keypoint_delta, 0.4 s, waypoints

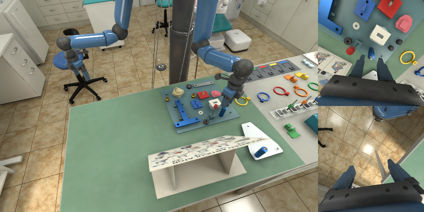R -524 650 778, 0 100 0, 85 0 -53, 94. L 325 640 512, 0 100 0, 79 0 61, 37. Base. Camera 761, -3 79 62, 100 4 0

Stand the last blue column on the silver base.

R500500500 L501558501501501499500501499 B500500500
